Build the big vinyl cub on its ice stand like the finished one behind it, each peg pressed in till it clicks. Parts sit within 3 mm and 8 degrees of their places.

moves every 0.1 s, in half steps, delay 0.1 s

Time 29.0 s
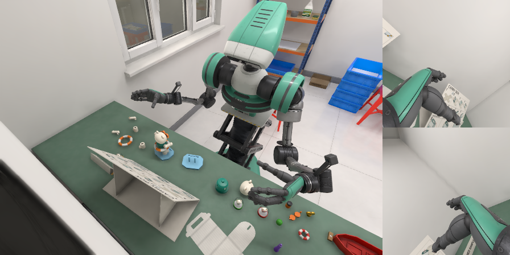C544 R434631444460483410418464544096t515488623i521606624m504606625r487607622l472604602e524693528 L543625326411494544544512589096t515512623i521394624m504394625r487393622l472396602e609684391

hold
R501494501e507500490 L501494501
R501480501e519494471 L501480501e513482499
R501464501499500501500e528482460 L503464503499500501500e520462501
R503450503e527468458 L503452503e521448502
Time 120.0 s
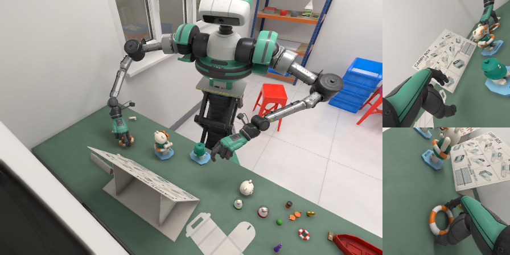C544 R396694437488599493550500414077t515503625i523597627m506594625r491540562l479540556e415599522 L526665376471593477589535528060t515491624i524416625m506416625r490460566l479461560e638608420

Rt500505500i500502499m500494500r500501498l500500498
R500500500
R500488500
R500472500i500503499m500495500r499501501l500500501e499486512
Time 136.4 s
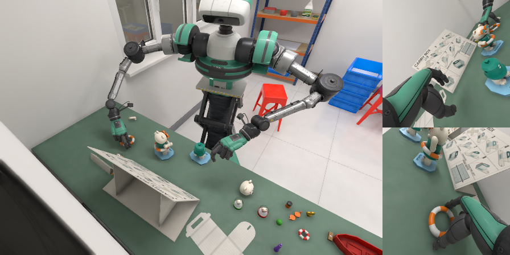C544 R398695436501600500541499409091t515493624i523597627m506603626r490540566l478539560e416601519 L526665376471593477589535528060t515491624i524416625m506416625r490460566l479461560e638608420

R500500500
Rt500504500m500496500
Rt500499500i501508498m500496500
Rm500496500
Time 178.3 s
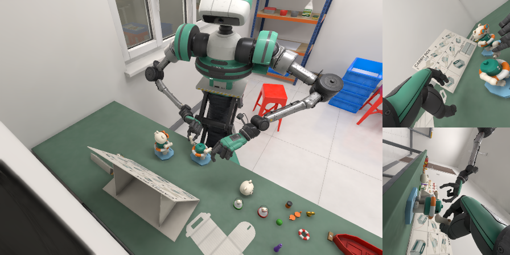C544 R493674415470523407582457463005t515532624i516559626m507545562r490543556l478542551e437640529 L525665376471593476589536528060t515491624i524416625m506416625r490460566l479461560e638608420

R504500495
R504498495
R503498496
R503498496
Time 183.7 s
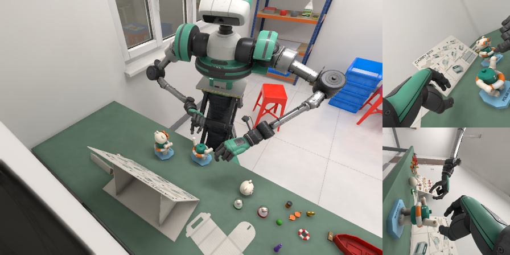C544 R498665419472535411569442456014t515526625i515567626m506543574r490540566l479539560e438640534 L526667378455589493583545533022t515472624i523435625m506434625r490460566l479461560e639604420

R493492499512510476500 L504510507520502521500t499503501i501497500m500499501r500500501
R493492499512512471500 L505514509524504526500l500500501e500560531
R492492497513514469500 L503512510525504527500e495558530
R490492498519520459500 L503516510532506535500e486578539
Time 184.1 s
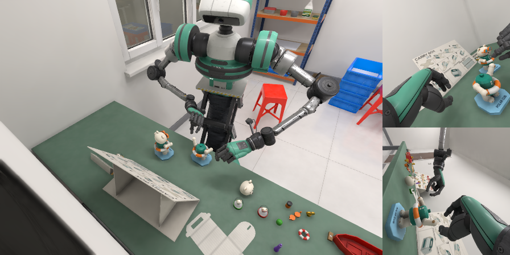C544 R496664419473546416556436447014t515526624i515567626m507543574r490540566l479539560e439641535 L526669380444582506577550538020t515470624i524435625m506435625r490460566l479461559e640615425

R487494496523524448500 L505526513541506544500t500501500e473602552
R485494497524526443500 L506528515547506548500e459610559
R483494497524526441500 L505530518547506548500e444604558
R481494498522526442500 L498530521542506543500e437592552
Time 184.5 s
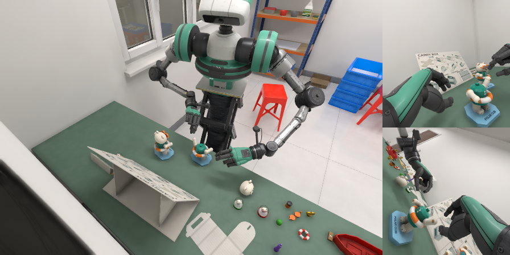C544 R494664419480565427524431432014t515526624i515567626m507543574r490540566l479539560e441643535 L526672383424559527564559550022t515472624i524434625m506435625r490460567l479461560e635633434

R480496497522526442500 L490528525537506537500e434576547
R480496497519526441500 L476524532523504524500e445556542
R480496497518526439500 L469520536513502512500e458540537
R481498498516526440500 L471516531e473526527
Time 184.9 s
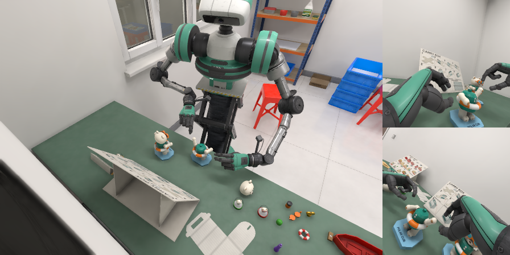C544 R491664419499580440483441421014t515526624i515567626m507543574r490540566l479539560e443644535 L524677388414530541550559563023t515472624i524434625m506435625r490460567l479461560e623648444

R481502498516526440500 L481508519501500502500e484516517
R481514498518526439500 L491504509e489510510
R483528497519524441500 L496502505e491508509
R487544493520522447500 Le491506509
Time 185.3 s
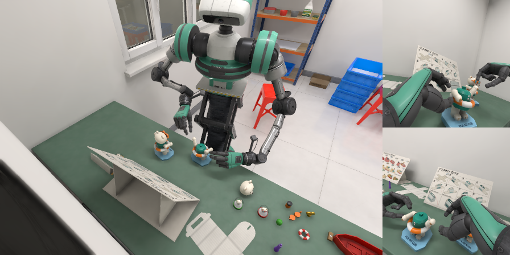C544 R488665419524582447448465422014t515526624i515567626m507543574r490540566l479539560e444645536 L520679393413527542549559564023t515472624i524434625m506435625r490460567l479461560e619652449

R494554488517520455500
R511546477511512469500
R526534471506506486500
R528518472503502496500
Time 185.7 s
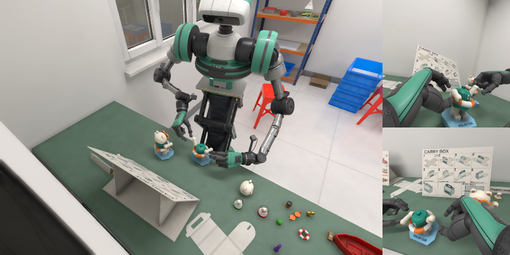C544 R488674416543576452432493427014t515526624i515567626m507543574r490540566l479539560e448648535 L520679393413527542549559564023t515472624i524434625m506435625r490460567l479461560e618653450

R519510481
R511502490500500500500
L498498501
R500500500
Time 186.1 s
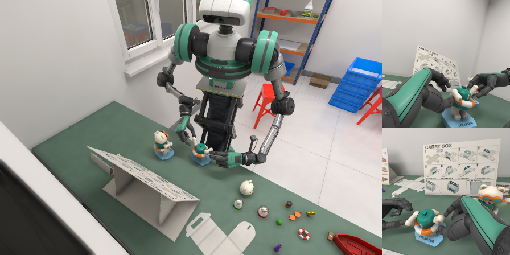C544 R492677412544576453431495428014t515526624i515567626m507543574r490540566l479539560e453652531 L520679393413527542549559564023t515472624i524434625m506435625r490460567l479461560e618653450

R500500500
hold
hold
hold
R505504497497500504500 L501502506e496506509
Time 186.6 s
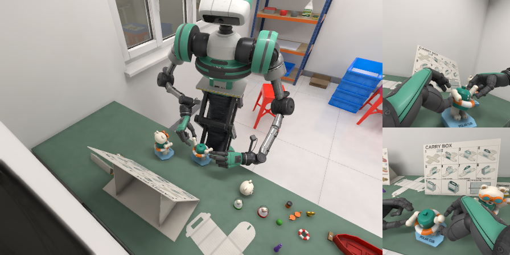C544 R493677412544576453431495428014t515526624i515567626m507543574r490540566l479539560e453652530 L519679393413527542549559564023t515472624i524434625m506435625r490460567l479461560e618653450

R511506495496502506500 L501506511502502499500e493510517
L501508515e492510520
R505502497 L503506514e495506516
R504500495 L499504512
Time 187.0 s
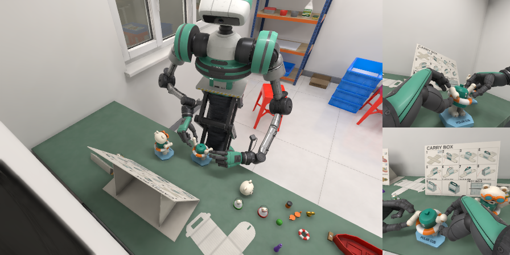C544 R494678411542577451430492429014t515526624i515567626m507543574r490540566l479539560e455654530 L520680396414527543550558564023t515472624i524434625m506435625r490460567l479461560e617655452

R507500492 L496502509
R507500492 L494500505
R504500495
L498500501
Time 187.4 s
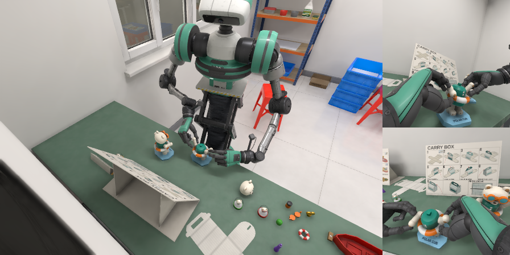C544 R495678410542577451430492429014t515526624i515567626m507543574r490540566l479539560e456654529 L519681397414527543550558564023t515472624i524434625m506435625r490460567l479461560e616655454

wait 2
Rt500506500i500494500 L500498500504500498500
L500496500506500495500
Ri501493500 L498496501509500491500
Rt500505500i501493500 L499496503511500490500
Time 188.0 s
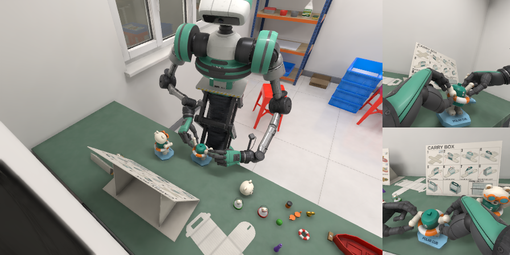C544 R495678410542577451430492429009t515530624i515563626m507543574r490540566l479539560e456654528 L519681397414528543551556565023t515472624i524434625m506435625r490460567l479461560e617655454

R502500499502500499500t500499500i501494500 L501496502512500489500
R501500497504500495500t501505499i501493498e490498489 L500496500512500489500
R501500497508500494500t502517494i503483493m500500497r500500497l500500498 L498496501511500490500
R499498498508500494500t503529488i505475487l501500497 L498498501509500491500
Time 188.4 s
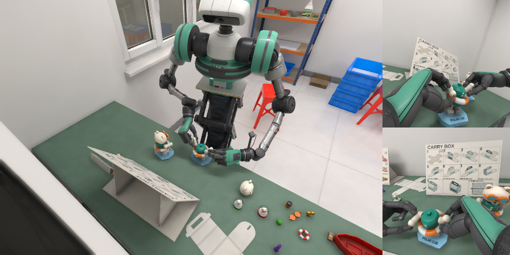C544 R495678410542577452430494429005t515530625i516558626m506543574r490540566l479539560e456654528 L519680397416530545555547569023t515472624i524434625m506435625r490460567l479461560e621653453

R500498500506500495500t504533485i506472485m500500497r500500497
R500498500504498495500t504532486i506471485m500500497r500500497l501501497 Lm501499500
Rt504532486m500500497r500500497
R499498498t504532485i506470484m500500497r500500497l500500498
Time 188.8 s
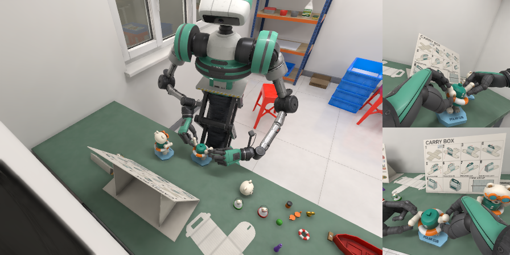C544 R495678410546577456430500428001t515534624i516557625m507544571r490540563l479539556e454654526 L519680397418532547556542571023t515472624i524434625m506435625r490460567l479461560e622651452

Rt505533484i506469483m500500497r500500497l500500498 Li499500500m500499500
Ri507468482m500500497l500500498
Rt506533484m500500497r500501497l500501498
Rt506533483i507467481m500500497l500501498
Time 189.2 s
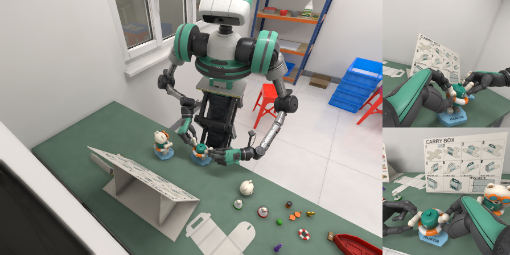C544 R495678410546577456431500428000t514535623i516557625m507544567r491540559l479540554e454654526 L519680397417532547556542571023t515472624i524434625m506435625r490460567l479461560e622651452

R502500499501500497500t508540477i509461474m500500497 Li500501501
R502500499504500495500t508542475i510459472m500501498r499501499l500501499 L500500504502498499500m500499501
R502498499504500495500t509544472i511457468m500501498l500501499 L498500505
R502498499503500496500i511456468r499501499 L495500507501498502500
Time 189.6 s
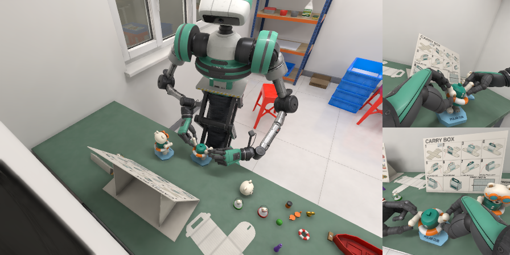C544 R495678410547577457431502428000t514536623i516557625m507544564r490541557l478541552e454654525 L519680398417532546556542572023t515472624i524434626m506434625r490460567l479461560e623651452

R506498499t509543473r500501499 L493500508
R508500498498500501500t508540475i511454467r500502499 L493500508i499501499
R513500498496500502500 L491500509m501498501
R514500497495500503500t509537476i512451465 L489502510
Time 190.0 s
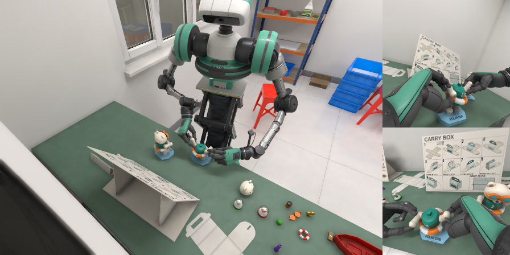C544 R495678410547577458430504429000t513540622i515561625m507545562r490542556l478542551e454654525 L519679398416531545554542573023t515472624i524434626m506435625r490460567l479461560e623652453

R516498496495498503500 L488502513m501497502
R518498495495498503500t510536478 L488502513m501496502
hold
Rt509537476i512450467 Lm501495503
